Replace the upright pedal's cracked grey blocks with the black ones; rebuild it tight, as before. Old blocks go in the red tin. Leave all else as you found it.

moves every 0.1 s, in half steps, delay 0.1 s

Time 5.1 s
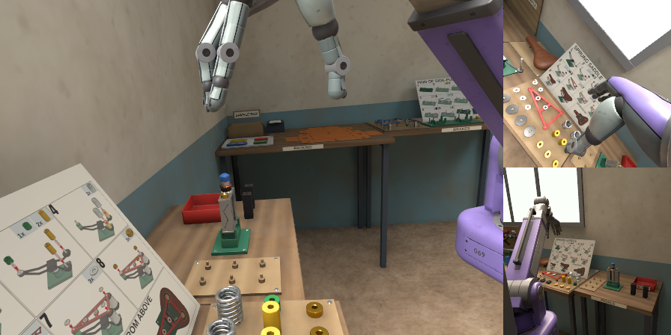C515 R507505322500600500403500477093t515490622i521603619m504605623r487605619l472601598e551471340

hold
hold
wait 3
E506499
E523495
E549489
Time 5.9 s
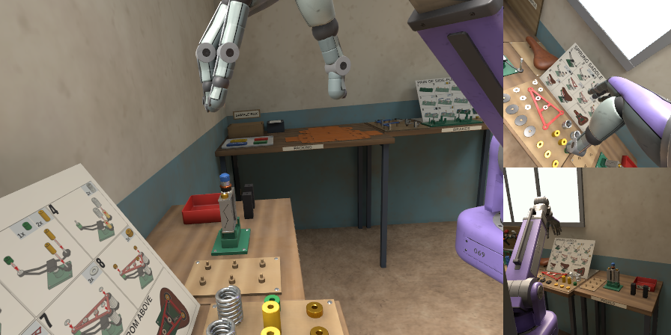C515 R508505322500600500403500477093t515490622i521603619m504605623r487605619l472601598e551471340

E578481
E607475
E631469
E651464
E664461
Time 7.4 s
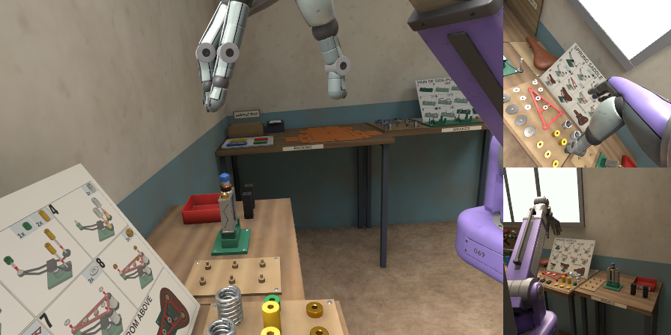C515 R507505322500600500403500477093t515490622i521603619m504605623r487605619l472601598e551471340

hold
hold
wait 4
Ri501500500m501500500r500487503l500496502
Ri502500500r500461499l501477507
Ri502500500m502500500r502437478l506450499
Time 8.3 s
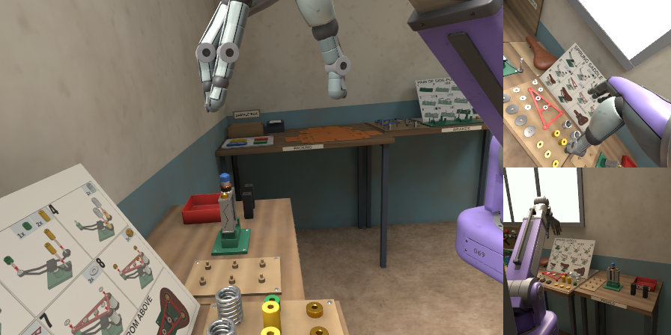C515 R507505322500600500403500477093t515490622i522603619m505605623r487588623l472594602e551471340

Rr503446462l509443479
Rr503469462l507459471
Rr501489478l505481474
Rr501497492
Rt500501500i500499500m500499500r501499496l502498493
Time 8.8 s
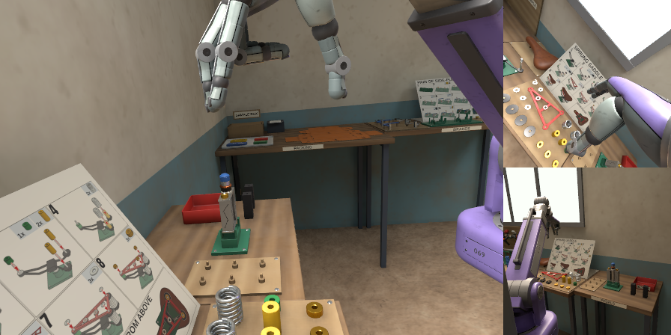C515 R507505322500600500403500477093t515490622i523603619m506605623r491532580l480533574e551471340

R497500517503498501500t500505500i500496501m500496500
R492502538507498501500t500508500i500494502m500492500
R485504565511496504500t500510500i500492503m500490500
R480506586515494504500t500510500i500493502m500489500
R476506601519492506500t500511500i500493502m500489500
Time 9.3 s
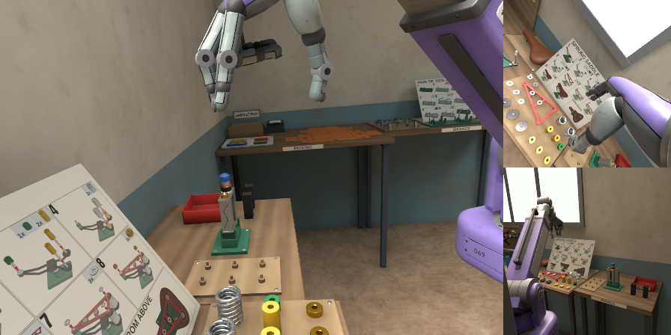C515 R505506333498600507403500474078t515501622i523595622m506594623r492532578l481533571e549472347

R476506608521492505500t500511500i500492501m500489500
R476508613521490507500t500509500i500491501m500489500
R474508614521490507500t500507500i500490500m500489500
R475510611521492507500t500505500i500490500m500495500
R475510611521492507500t500505500i500490500m500495500
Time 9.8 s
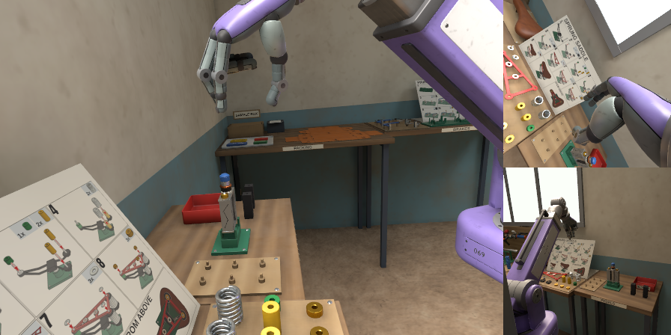C515 R498508360492597523406500466049t515515622i523580623m506578623r492532578l481533571e546475364

R472516610522492509500t500506500i500496500
R469524609522490509500t500498500i500499500
R464536603523490511500t501517496i499489499m500488497r500499497l501499497
R462544599523492511500t500498500i500498500m500499500r500499500l501500500
R460548596523492511500t500499500
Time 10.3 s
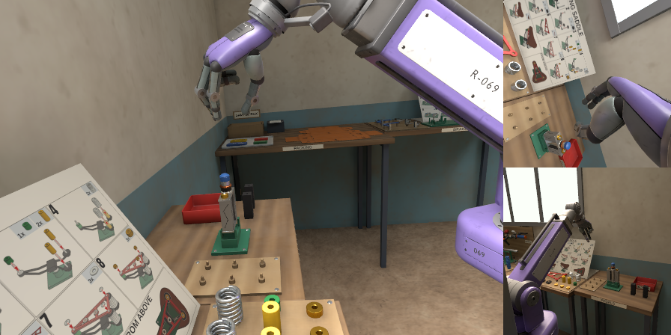C515 R490515386483591539409500459029t516525621i523570623m506569622r492531577l481532570e543483380

R460548596523492511500t499496501i501504500m500505501
R461546593523490511500
R463544588521490512500t500501500
R467540577519492511500
R473534563515494508500
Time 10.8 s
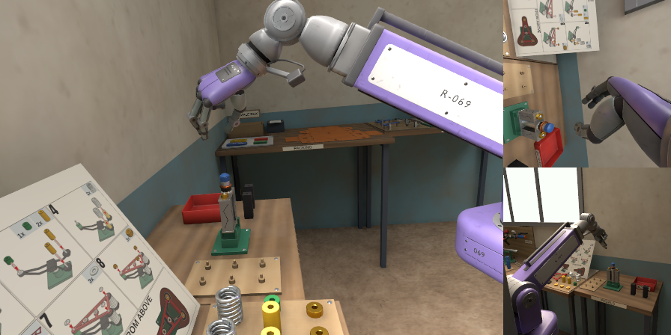C515 R481526409472581552412500452037t515521622i524573623m506574623r492531578l482532571e539495393

R481524543510496506500
R488514530507498505500
R495506516
hold
hold
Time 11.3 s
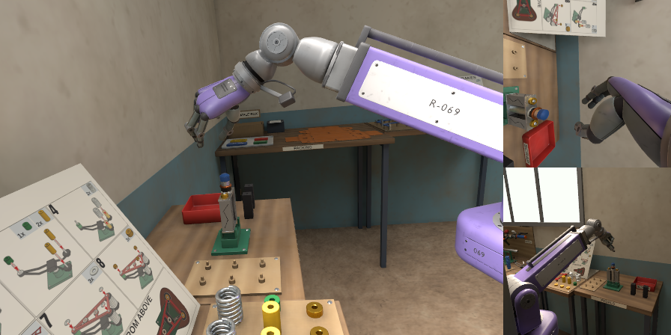C515 R478529416468577556413500451037t515521622i524573623m506574623r492531578l482532571e538499398

R500500500
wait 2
R500498500
hold
Re498502501
Re500502500
Re498504501
Re499502498
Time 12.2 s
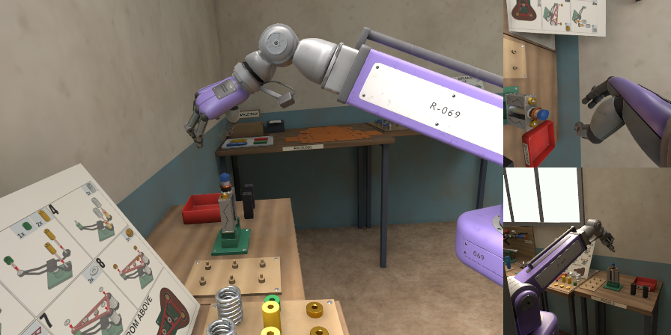C515 R477529416468577555413500451037t515521622i524573623m506574623r492531578l482532571e537499398

Re499502498
R500498500e497504499
Re498502501
Re498504501
Re498506501
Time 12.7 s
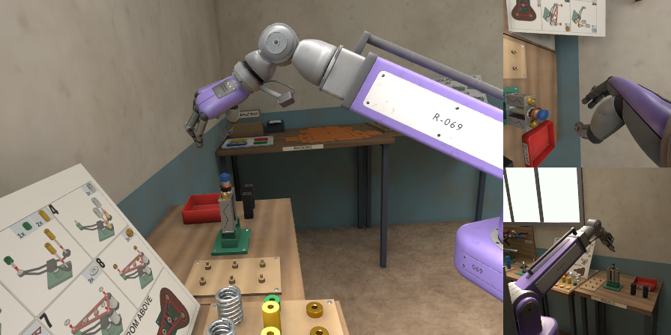C515 R477529416468577555413500451037t515521622i524573623m506574623r492531578l482532571e537500398

Re498506501
Re498504501
Re498504501
Re498506501
Re497506499
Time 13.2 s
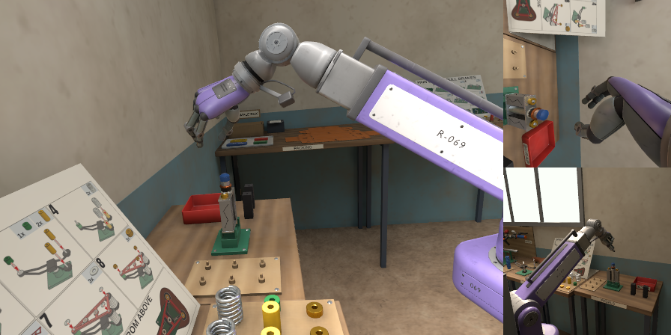C515 R477529416468577555413500451037t515521622i524573623m506574623r492531578l482532571e536502398

Re497506499
Re496506502
Re499504503
Re497506504
Re497506499
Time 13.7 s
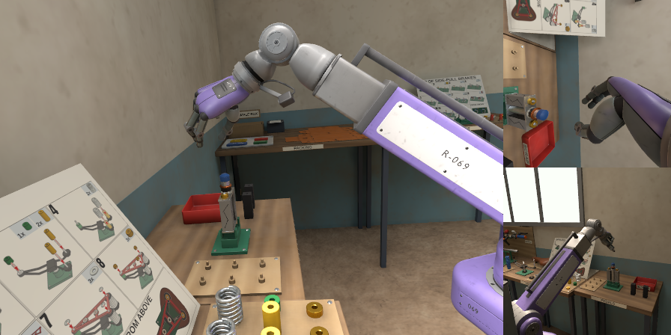C515 R477529416468577555413500451037t515521622i524573623m506574623r492531578l482532571e535503399

Re497506499
Re496506502
Re498504501
Re496506502
Re498506501
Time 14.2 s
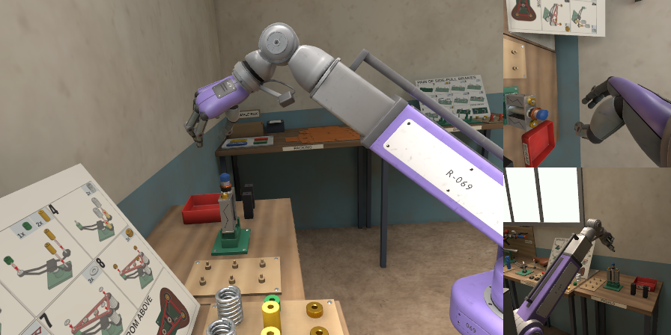C515 R477529416468577555413500451037t515521622i524573623m506574623r492531578l482532571e534504399

Re497506504
Re496506502
Re496506500
Re498504501
Re498504501
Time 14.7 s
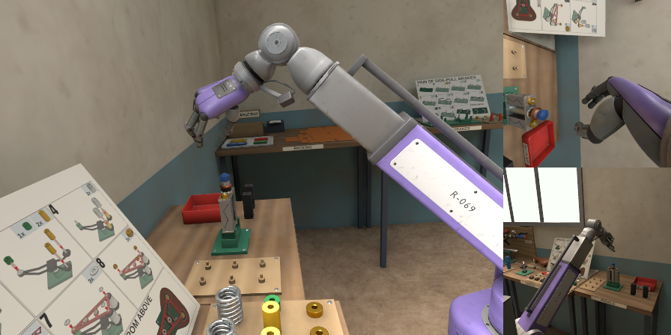C515 R477529416468577555413500451037t515521622i524573623m506574623r492531578l482532571e533505399

Re498504501
Re498506501
Re499504503
Re498504501
hold
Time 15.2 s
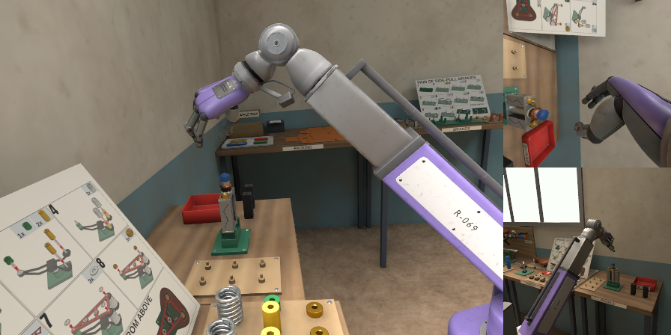C515 R477529416468577555413500451037t515521622i524573623m506574623r492531578l482532571e533506399

Re500502500
R501502502
Re500506500
hold
hold
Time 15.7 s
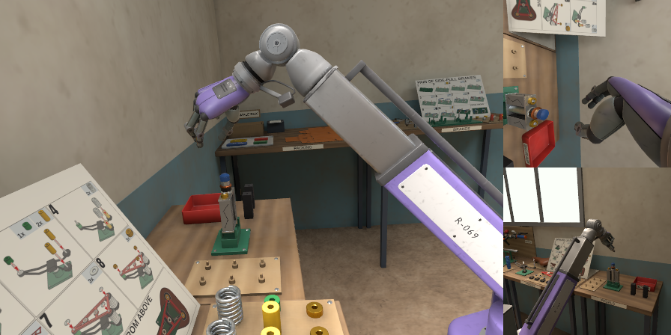C515 R477529416468577556413500451037t515521622i524573623m506574623r492531578l482532571e532507399

hold
hold
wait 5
R505508502485512492500
R510516506468526485500
R514522511457536481500
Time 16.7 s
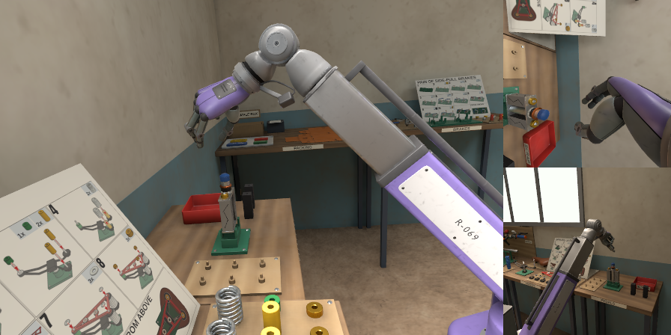C515 R478530416473581552411500455038t515521622i524573623m506574623r492531578l482532571e531505401

R514522511456536484500
R514524511455536486500
R514526511454536489500
R512530512454538492500
R508534512457538495500
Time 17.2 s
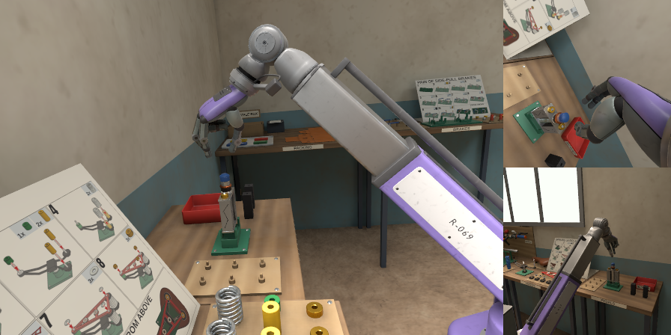C515 R482537417496597522401499484038t515521622i524573623m506574623r492531578l482532571e528506409

R504534507465530497500
R500528504475522499500
R501516502487512500500
hold
R500500500
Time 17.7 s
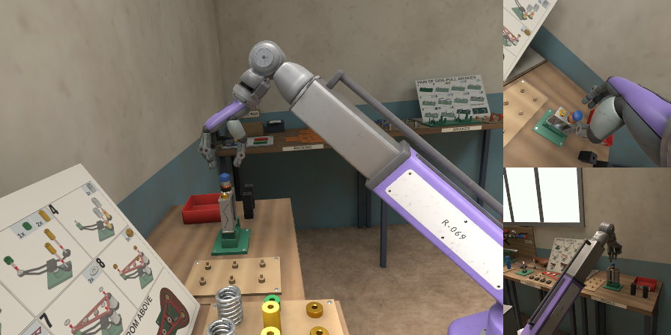C515 R483544418500600500400500505038t515521622i524573623m506574623r492531578l482532571e528511413

hold
hold
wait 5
R500510500t500502500i500499500m500498500
R498522501t500508499i500497500m500496499r500500499l501500499
R496528502t500501500i500501500m500499500r499500500l501500500
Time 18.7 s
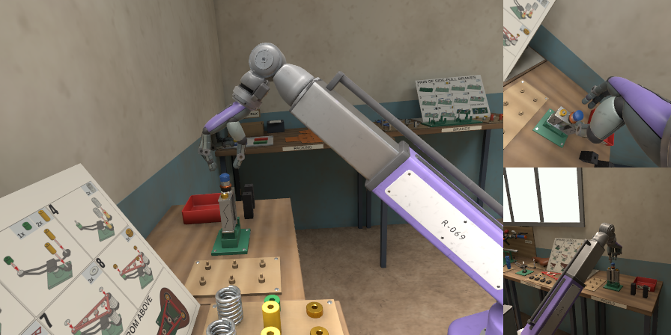C515 R482547418500600500400500505031t515525621i524572623m506571622r492531578l482532570e528513413

R496528502501502502500t500504499i500499500m500498500r500500499
R498524501t500497500m500501500r500501500
R500522500i500499500m500501500
R500512500t500497501
hold
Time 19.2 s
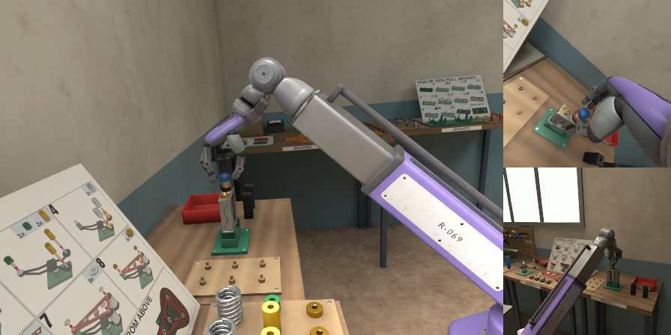C515 R482552418499600500400499505034t515523621i524572623m506572622r492532578l482532571e528518413

Rr500499500
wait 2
R500500500
Rt501507500i497492500m498493500
Rt502517500i498489499m498489501
Ri498489499m498488501
Rt501512500i499491499m500491500
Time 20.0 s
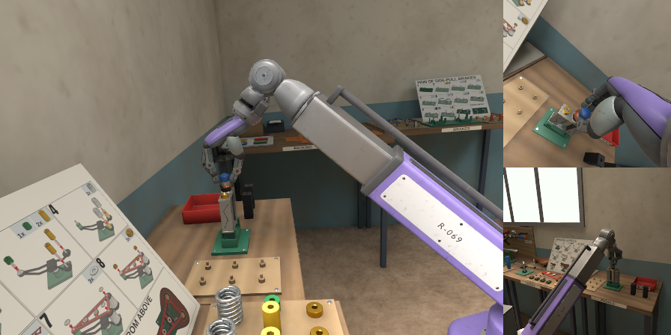C515 R482552418499600500400499505016t516531623i521562622m504562623r492531579l482532571e528518413

Rt501518497i499489498m500494500
Rt502524493i499486496m501491498
Rt502530488i499483494m501488496
Rt502533485i499483495
Rt501533485i500485496
Rt500533484
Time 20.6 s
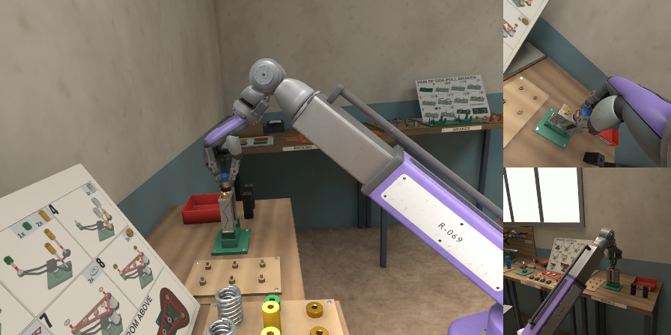C515 R482551418500600500400499505012t517534625i521561622m504560625r492531579l482532571e528518413

hold
R498500501500500500500
hold
hold
R498496501
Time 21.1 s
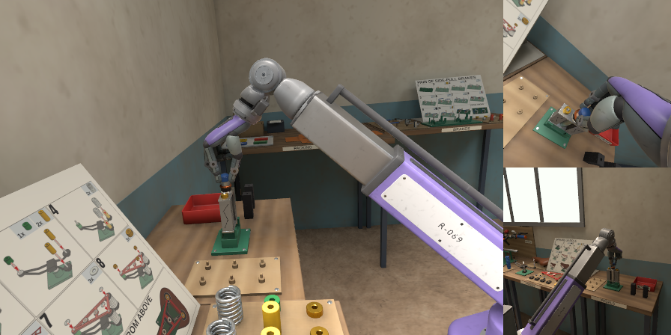C515 R482551418500600500400500506012t517533624i523560622m504560625r492531579l482532571e527518413

R498490501
R498486501
R500482500
R500476500
R498478501
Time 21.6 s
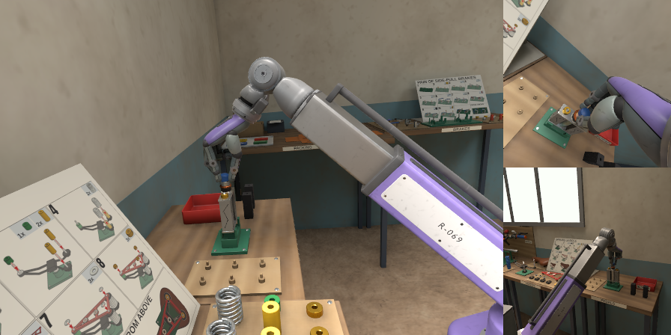C515 R482549418500600500400500506012t514534624i523559622m504562626r492531579l482532571e527515413

R499484503
R500486500
R502490499
R502494499
hold
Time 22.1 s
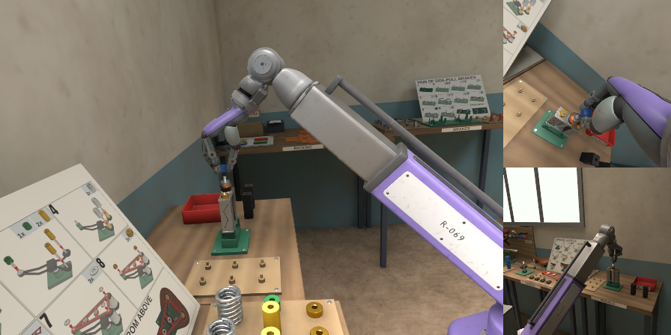C515 R482546418500600500400500505010t508536623i523557622m504564626r492531579l482532571e527513413

hold
hold
R522494509
R546490522499500498500
R573492535
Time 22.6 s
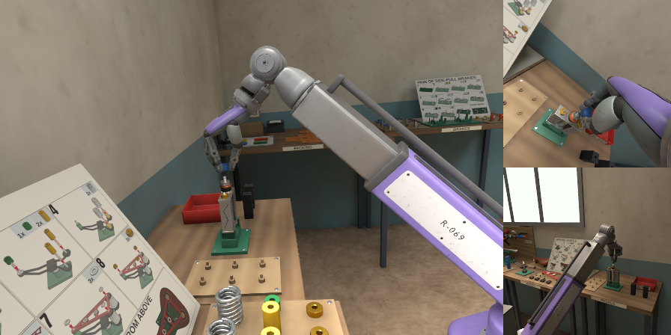C515 R486545420500600500400500506010t508536623i523557622m504564626r492531579l482532571e531512415

R586506542
R580542536
R563578527
R544604516
R530610512
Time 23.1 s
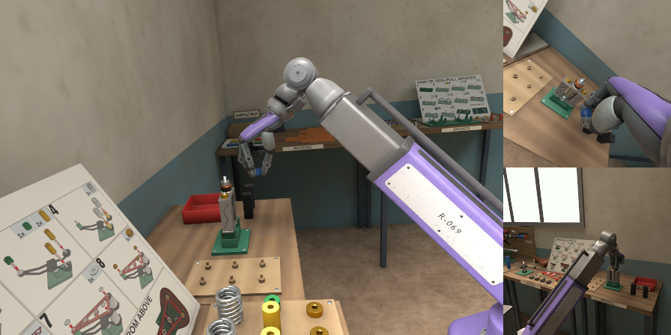C515 R503558428500600500400500505010t508536623i523557622m504564626r492531579l482532571e546525420

R516612505
R508610503
R503596501
R503578501
R502554499
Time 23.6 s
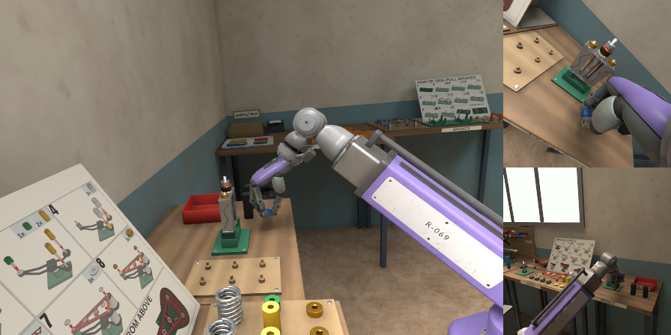C515 R505583429500600500400500505010t508536623i523557622m504564626r492531579l482532571e550547420

R500538500
R500524500
R500516500
hold
Rt505507498i497499500
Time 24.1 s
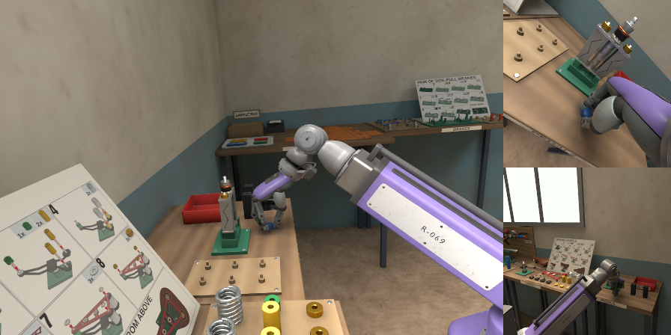C515 R505588429500600500400500506010t508536623i523557622m504564626r492531579l482532571e550552419

Rt508511495i496499499
Rt510517492i496498499
Rt510524488i496494498
Rt496491498i498511501m500511501
Rt492483498i501511500m501514500
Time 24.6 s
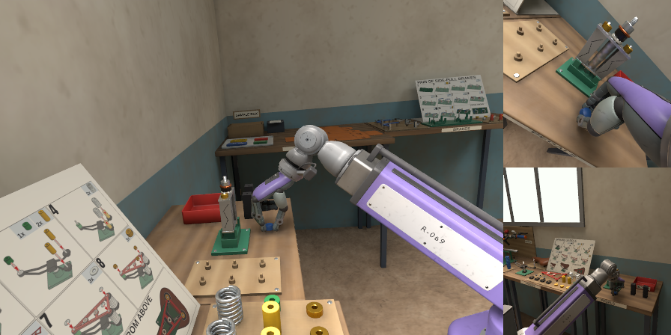C515 R505589428500600500400500505015t517534622i517565623m504562625r492531579l482532571e550552419

Rt490482498i506511500m501514500
Rt494486500i504507499m501517500
Rt497493501i501500500m500512502
Rt499499502i499497500m499504503
Rt500503501m499494502
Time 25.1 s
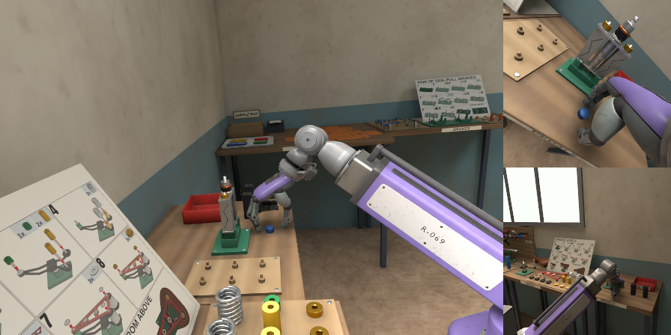C515 R505588428500600500400500506047t507514622i521573623m505578626r492531579l482532571e551552419

hold
hold
Rm499495500
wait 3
R503490501t508503500i503503501m502499494
R503470501m502499493
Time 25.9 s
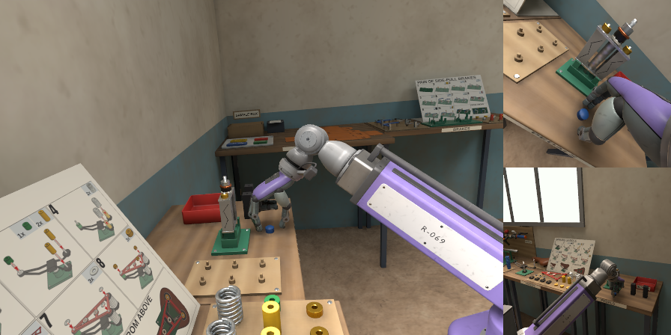C515 R505588428499600500400499505041t507518622i521572623m504575628r492531579l482532571e551552419

R509448500t506502500i502502500m502501495
R515436499m501501500
R521436498
R521444498
R515466499
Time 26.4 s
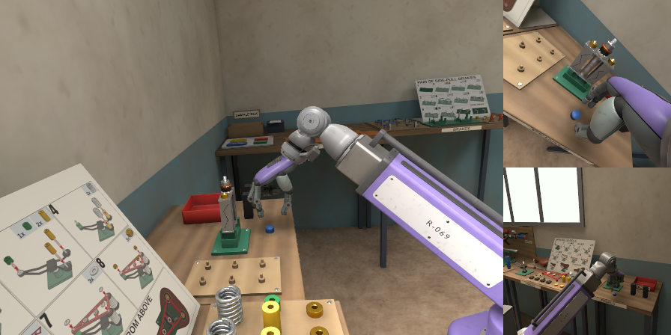C515 R509574428500600500400500505040t515520622i524575623m506575623r492531579l482532571e553540419

hold
R502498499
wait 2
Rt500499500i500502500
Rt500493501i498509500m499492497
Rt500483502i496519499m498479489
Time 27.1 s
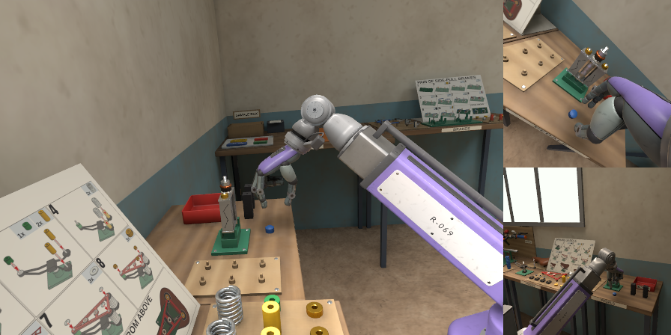C515 R509573428500600500400500505041t515519622i523576623m506575623r492531579l482532571e553538419

Rt501475500i495524496m499467473
Rt500478499i494519496m501474472
Rm501485481
Rt500494499m501494492
Rm501497494
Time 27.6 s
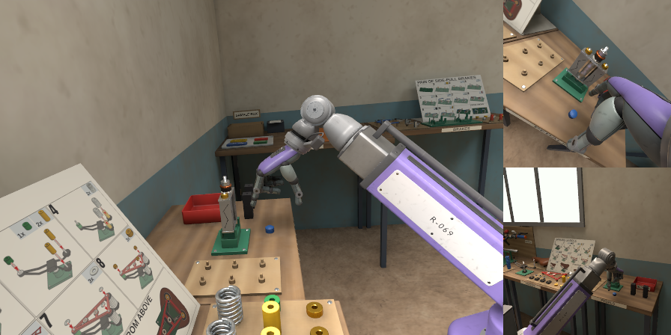C515 R509573428500600500400500505065t515491623i516603619m506539592r492531579l482532571e553538419

hold
R497488499509504500500t500504500i500497501
R496468497521508498500t500507500i500494502
R492446493534514497500t500510500i499491503
R488428490547518495500t500510499i499490502
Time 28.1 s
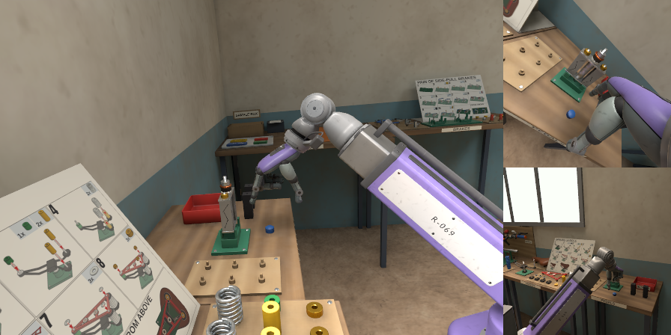C515 R509569428501600508400500509058t515495622i516599620m507537587r492531579l482532571e552534414

R483422488552520492500t500510500i500490502
R478422487555522490500t500510500i500490502
R469434482556522488500t500510500i500493501
R457450477555520486500t500508500i500492501
R444466472555520484500t500506500i500491500
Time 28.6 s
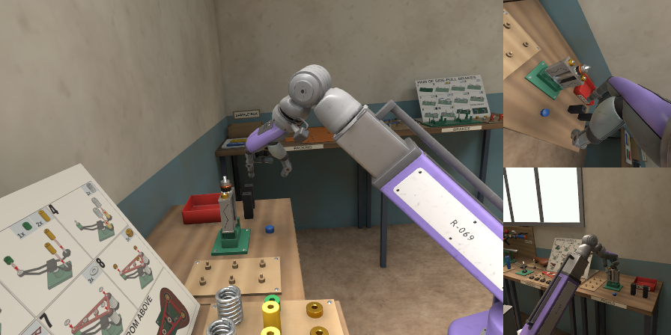C515 R503550426516584552404500528033t515512622i515583623m507537587r492531579l482532571e540524391

R432478467556520481500t500505500i500490500
R426484463555520480500t500505500i500491500
R425488461554518478500t500506500i500495500
R431500469546516480500t500507500i500495500
R444518481535512485500t500507500
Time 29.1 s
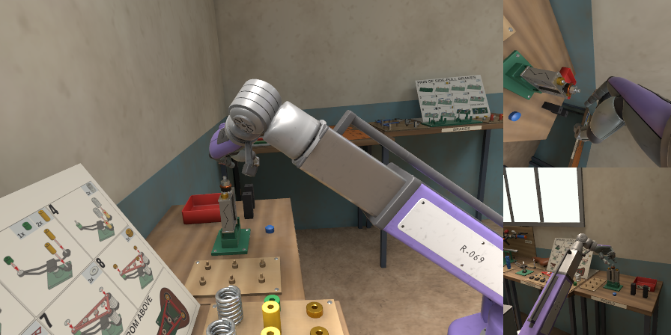C515 R488546419535554576409500542019t515520622i515571623m507537587r492531579l482532571e514531370

R462532496520506490500t500502499i500492499m500500499r500500499
R483536502507502496500t502519494i503477495m500498496r500499497l501500497
R495534503t500502500i500501500m499500500r500500499l500500501
R501530502t500509498i500497499m500500499r500500499l501500500
R501522502t499493503i498513502m500501502r499501501l500500502
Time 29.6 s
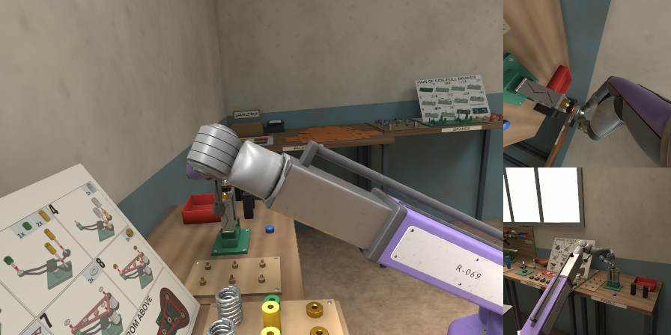C515 R481552418542542581411500546002t516532620i516561622m506536586r492531577l482532570e508541367

hold
R501502502t500494501i499508501
Rt500498500i500501500
hold
hold
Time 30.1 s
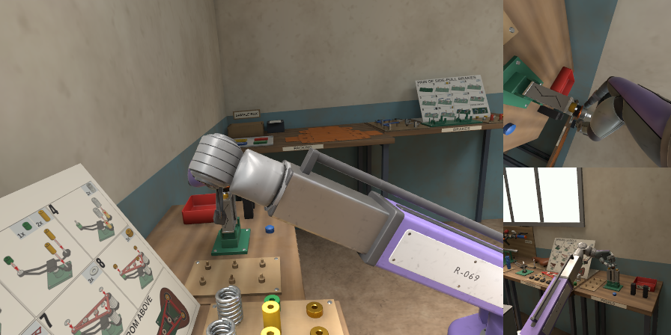C515 R481555418542542581411500546011t515526622i515569623m506537587r491532579l482532571e508542367

hold
R503498501
hold
hold
R501498502
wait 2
Rt500504500i500497500
Rt500506500i500496500
Ri500496500
Rt500505500i501496499
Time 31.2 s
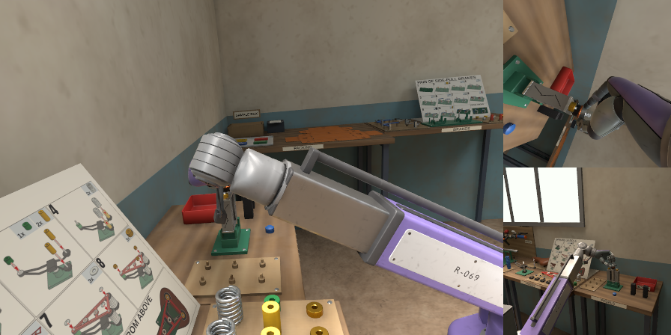C515 R481555418542542581411500546005t515531622i515565623m506537587r491532579l482532571e508542367

Rt500502500i501495499
Rt500499500i500499500
Rt500501499i499506501
Rt502518493i502489497m500499498r500499497l501500498
Rt504534483i505470488m500498496r500499496l502499497
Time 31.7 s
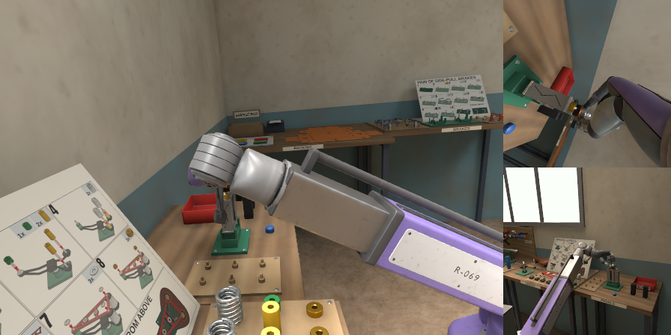C515 R482555418542542581411500546002t515533622i516563622m506536587r491532578l482532570e508542367

Rt507542474i508460479m500498496r500499496l502499496
Rm500498496r500499496l502500496
Rt507541474m500498496r500499496l502500496
R500498500500492500500m500498496r500499496l501499496
R502498499500478500500m500499496r500499496l501499496
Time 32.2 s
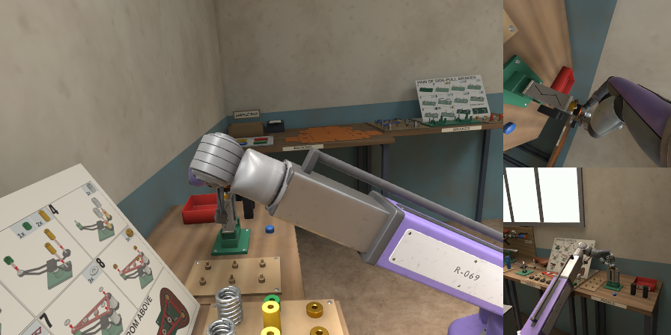C515 R482555418540542581410500545000t515535621i516560622m506533580r491530573l483531563e509542367

R504498498500464500500t507541473m500499496r500499496l501500496
R505500497500454500500m500499496r500499496
R506500499500448500500t506540474m500499496r500499496l500500498
R506500499500444500500m500499496r500500496l500500498
R506500499500442500500r500500496
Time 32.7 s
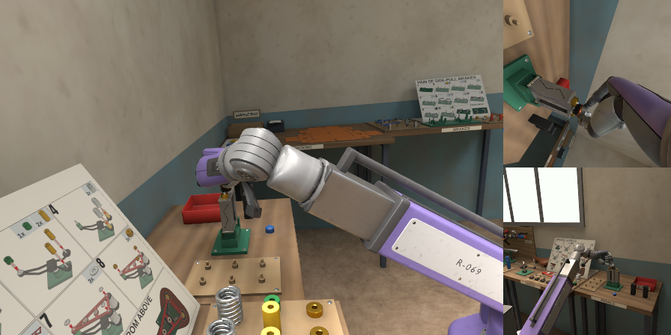C515 R482555418509542590401501510000t516536621i516561622m507532574r492528567l483530558e526544372

R507500501498438501500t506539475m500500497r500500496
R507500501498450501500
R503498501501472502500
Rm500501498r500501497l501501500
hold
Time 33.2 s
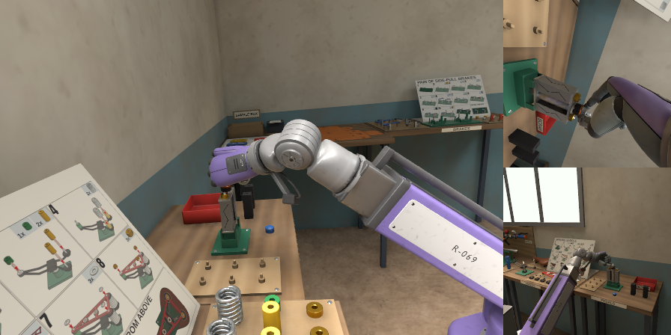C515 R482554418480542589402500478000t516536621i516561622m507533570r492529564l483531556e539545379

hold
R500500500
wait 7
Rt504530485i505471488r500500499
Rt501509497i501491498l500500501
Rt500499500i500501500r499500500l499500500
Rr499500500l501500500
Rr500500499l501500500
Rt500500499i500501500r501500500
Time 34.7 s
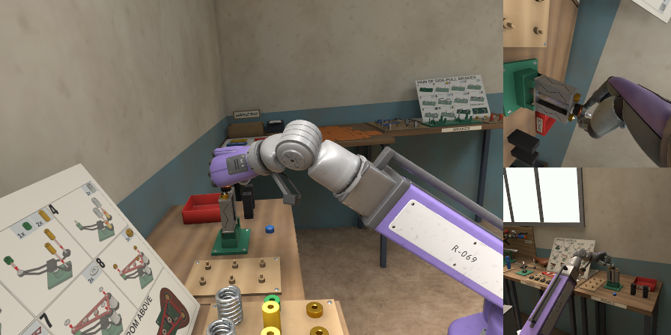C515 R482555418480542589402500478000t515533621i516563622m507533570r491529565l483531555e539545379

Rt501498499i500503500
Rt501497499i500504500
R501496502t501497500i500503500
R500482500t500498500i499500500
R500468500t499497501i499501501m500502505r499500503l500500506
